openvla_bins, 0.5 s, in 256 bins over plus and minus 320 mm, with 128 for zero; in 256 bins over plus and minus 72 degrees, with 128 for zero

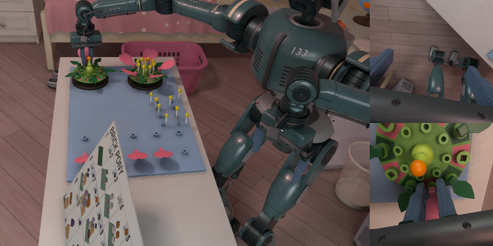R -385 -243 1540, -10 79 61, -92 15 -35, 17. L 210 89 901, -10 78 61, -63 -52 57, 110. Base. Camera 858, 10 -78 -61

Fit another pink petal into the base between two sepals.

135 113 109 128 128 128 99 128 128 128 128 128 128 255 128 128 128
